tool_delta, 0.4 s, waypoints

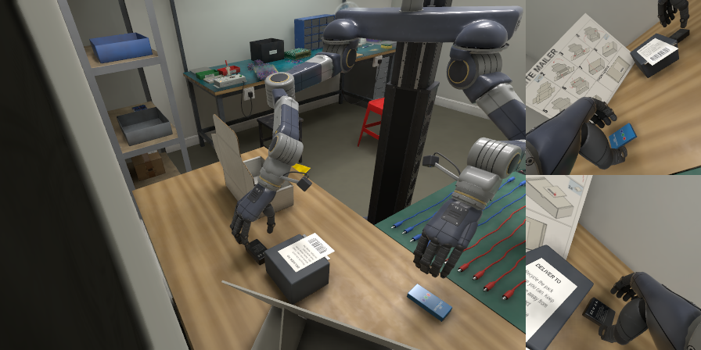R -54 564 591, 0 100 0, -81 0 -58, 60, tips 15 9 124, 21 84 126, 4 84 125, -13 84 121, -27 87 109. L 323 532 464, 0 100 0, 80 0 60, 49, tips 16 -14 124, 21 -79 125, 4 -79 125, -13 -80 122, -28 -81 109. Base. Camera 637, -4 54 84, 100 7 0

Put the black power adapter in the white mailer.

R497501552500500501499t500500500i500499500m500500500r500500500l500500500 L500500500t500500500i500500500m500500500r500500500l500500500 B500500500
